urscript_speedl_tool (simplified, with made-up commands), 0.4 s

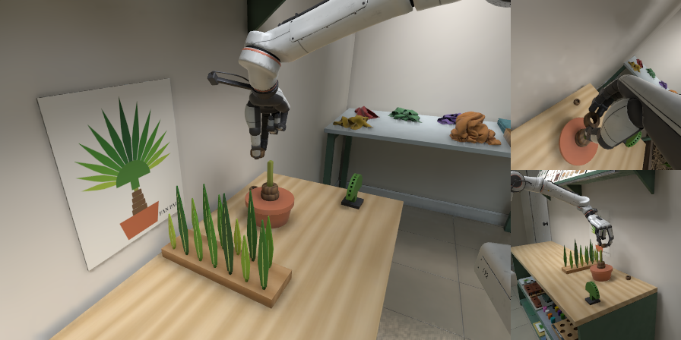R 5 286 804, -4 100 2, 15 -1 99, 34, tips 20 37 177, 34 92 178, 9 93 178, -14 61 80, -31 60 72. Base. Camera 1315, 0 40 91, 100 1 0

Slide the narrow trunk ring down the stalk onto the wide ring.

speedl(in_tool([-0.080, -0.005, 0.009, 0.01, -0.03, 0.18]), a=5)
rq_move(220)
set_thumb([0.000, 0.000, 0.000])
set_index([0.000, 0.000, 0.000])
set_middle([0.000, 0.000, 0.000])
set_ring([0.000, 0.000, 0.000])
set_little([0.000, 0.000, 0.000])
set_base([0.000, 0.000, 0.000])
